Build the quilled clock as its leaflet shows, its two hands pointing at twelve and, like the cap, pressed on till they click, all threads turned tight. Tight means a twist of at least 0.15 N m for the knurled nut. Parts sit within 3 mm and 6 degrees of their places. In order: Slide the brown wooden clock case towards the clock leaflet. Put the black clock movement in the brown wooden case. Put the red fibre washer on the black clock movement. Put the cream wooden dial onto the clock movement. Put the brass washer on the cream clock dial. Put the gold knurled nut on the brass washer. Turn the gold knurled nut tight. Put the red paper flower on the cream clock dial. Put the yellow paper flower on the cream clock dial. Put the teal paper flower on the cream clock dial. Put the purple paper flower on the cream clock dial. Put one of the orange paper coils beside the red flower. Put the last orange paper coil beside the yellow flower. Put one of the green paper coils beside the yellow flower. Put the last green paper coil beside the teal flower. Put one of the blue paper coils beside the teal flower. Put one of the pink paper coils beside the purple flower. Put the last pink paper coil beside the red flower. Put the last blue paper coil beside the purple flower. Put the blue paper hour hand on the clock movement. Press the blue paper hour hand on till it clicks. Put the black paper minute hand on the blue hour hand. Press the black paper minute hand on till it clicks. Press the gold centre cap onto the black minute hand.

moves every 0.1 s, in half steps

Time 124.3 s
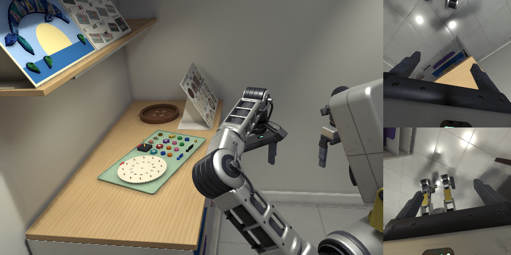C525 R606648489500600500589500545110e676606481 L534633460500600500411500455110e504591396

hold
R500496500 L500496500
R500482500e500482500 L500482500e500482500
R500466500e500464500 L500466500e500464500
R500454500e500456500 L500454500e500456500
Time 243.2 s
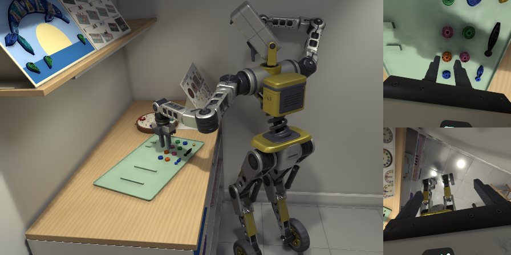C525 R592627735500600500590500543110e663585725 L454692606500600500577500436031e504635554

hold
L500516502
L500530502
L500530500
L500522500e502508500
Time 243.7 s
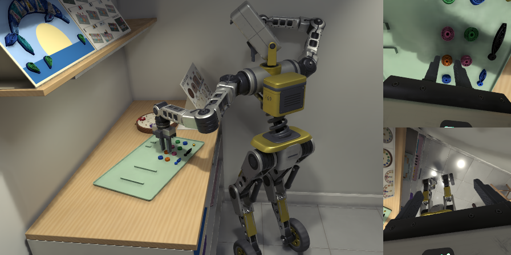C525 R592627735500600500590500543110e663585725 L454697607500600500577500436031e503635554

L500512500
hold
hold
L500500500500500502490
hold
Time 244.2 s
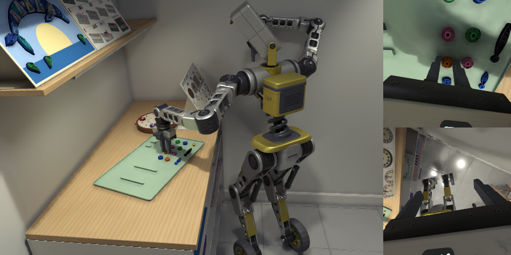C525 R592627735500600500590500543110e663585725 L454698607499600500577501436022e503636555

hold
hold
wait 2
L500474500
L499446504e494492503
L493428521e479492509
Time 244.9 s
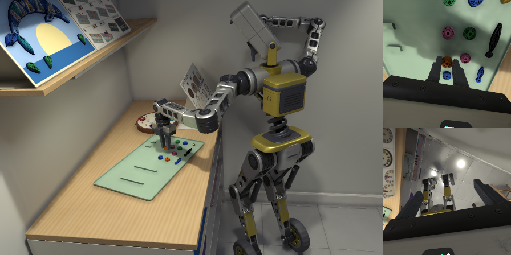C525 R592627735500600500590500543110e663585725 L454690607499600500577501437023e503635554

L484422547e454490520
L473438579e421488543
L464462602e402486564
L459484615e401480574
L460496619e409476583
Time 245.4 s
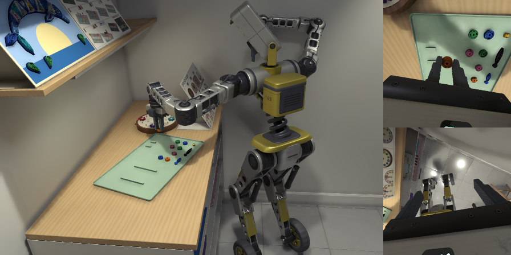C525 R592628735500600500590500543110e663585725 L445679632500600500577500436023e483631567

L460498619500500500500e416476594
L458498619e427476601
L458502619
L458500619
L458502619
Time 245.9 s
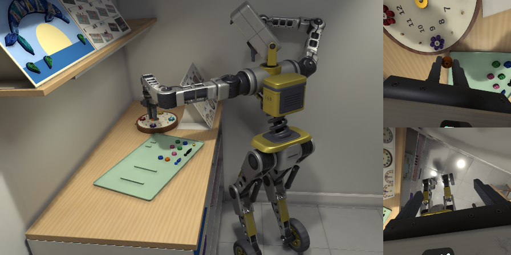C525 R592627735500600500590500543110e663585725 L433678665500600499577499437023e463625596

L458502619
L456502617e483480626
L457502615
L460508606
L464518592
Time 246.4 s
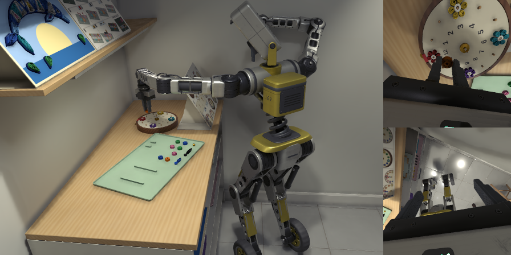C525 R592627735500600500590500543110e663585725 L422680696501600499577499437023e459621632

L471528571
L481538549
L487538524
L493532507
L496518501
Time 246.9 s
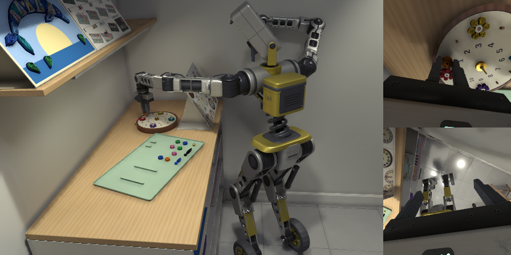C525 R592627735500600500590500543110e663585725 L419689706500600500577500436023e464626650

hold
hold
hold
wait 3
L498502500
L498506500
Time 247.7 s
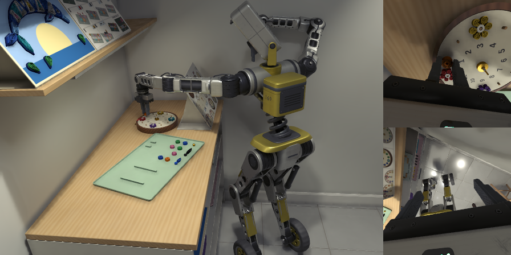C525 R592627735500600500590500543110e663585725 L418689706500600500577500436023e464626650

L500510500
L500512500
L500512500
L500514500
L500512498
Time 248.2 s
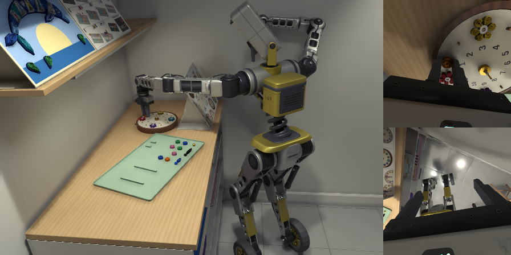C525 R592627735500600500590500543110e663585725 L419692706500600500577500436023e464628651

hold
hold
hold
L498500500500500500506
hold
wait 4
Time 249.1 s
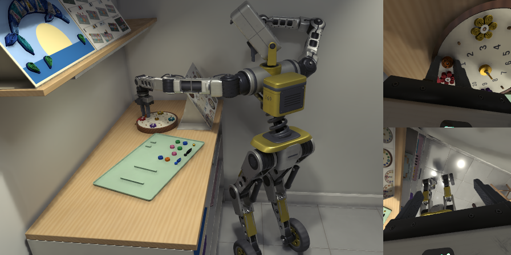C525 R592627735500600500590500543110e663585725 L418692706500600500577500436029e464628651

L502474500
L503450494500502500500
L509442466500508500500
L521448434500514500500
L529464405500516500500
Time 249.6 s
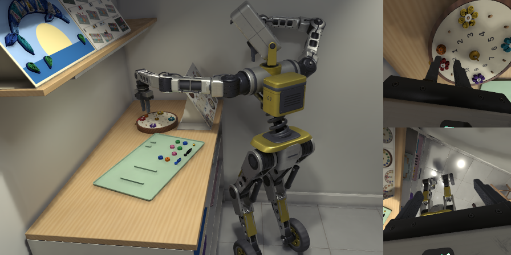C525 R592627735500600500590500543110e663585725 L421681699499600500573501432029e460622638

L535482386500516498500
L538494380500518498500
L538500380500518498500
L538502378498518498500
L538500378498518498500
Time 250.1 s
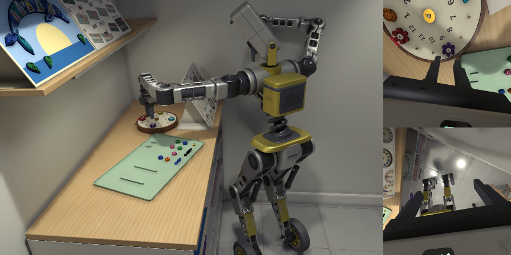C525 R592627735500600500590500543110e663585725 L431678666499600500561501421029e461624601

L540500379500518498500
L540502377500518498500e558526393
L538500378498518498500e568532396
L538500380498518498500e576532407
L538502378500518498500
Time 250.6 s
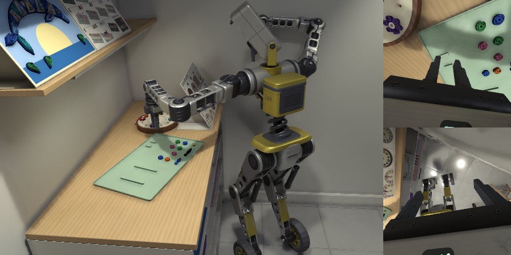C525 R592627735500600500590500543110e663585725 L441678633499600500547501412029e479631571

L538502378500518498500
L538504378498518498500
L538506382498518498500e600488438
L534514392498516500500e596490450
L528526407500514500500e582498466
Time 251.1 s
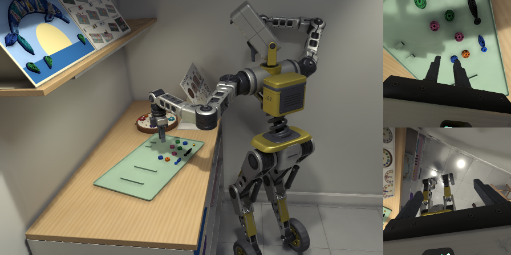C525 R592627735500600500590500543110e663585725 L452680601499600500531500405029e506632553

L521540432500512498500e562510479
L514548456498510500500
L507544477498508500500
L503534490500506500500
L501520496
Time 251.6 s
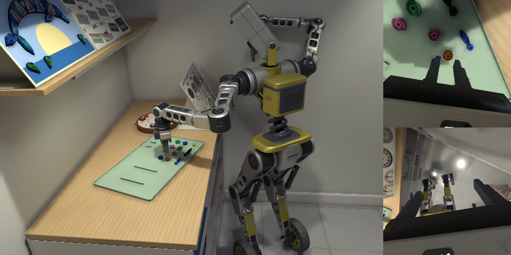C525 R592627735500600500590500543110e663585725 L455691590500600500523500403029e516634550

hold
hold
hold
hold
L500514500
L502528500
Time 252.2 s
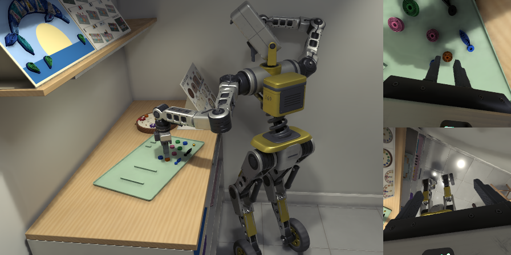C525 R592627735500600500590500543110e663585725 L455693589499600500522500403029e516634550

L502530502e494488501
L502522500e492482501
L500512498
hold
L500500500
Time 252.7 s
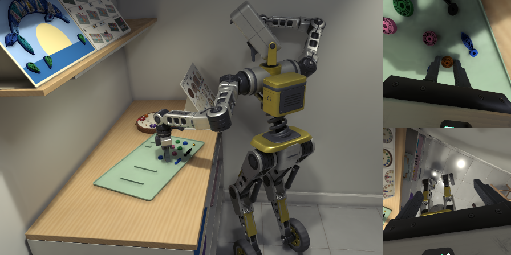C525 R592627735500600500590500543110e663585725 L456698590500600500522500403029e515632550

L500500500500500500491
L500500500
hold
hold
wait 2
L500476500
